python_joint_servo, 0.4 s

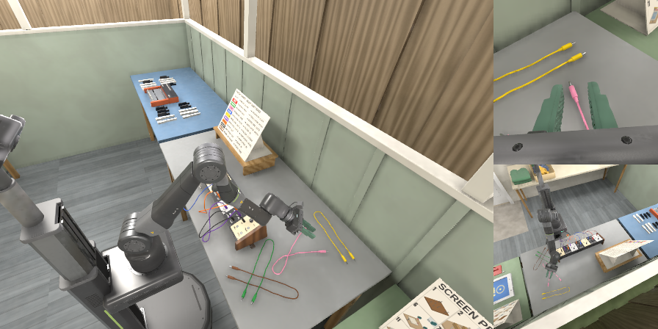R joints 18 50 90 -121 27 -48, 711 -273 125, 59 -61 -53, -67 -74 10, 26. Torso joints 461. Base. Camera 164 -660 1012, 37 66 -65, 88 -47 2
arm.servo_j([0.320, 0.872, 1.568, -2.110, 0.474, -0.831])
arm.gripper.move(0.026)
torso.move(0.461)
base.move(0.000, 0.000, 0.000)

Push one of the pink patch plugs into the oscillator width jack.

arm.servo_j([0.447, 0.987, 1.455, -2.569, 0.318, -0.438])
base.move(0.000, 0.000, -0.001)
